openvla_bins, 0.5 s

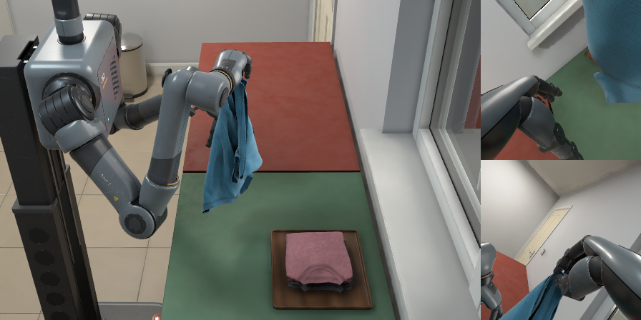R -15 -198 1511, 22 23 95, 23 -96 18, 0, tips 17 46 120, 25 60 124, 6 60 123, -13 56 121. L -32 -48 1847, 1 81 58, -100 0 3, 96, tips 17 13 122, 29 -106 123, 6 -107 125, -18 -107 121. Base. Camera 1224, -1 -81 -58

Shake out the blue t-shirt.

128 128 129 128 130 129 0 128 128 128 128 128 128 128 128 128 128 128 128 128 129 128 128 128 128 255 128 128 128 128 128 128 128 128 128 128 128 128 128 128 128
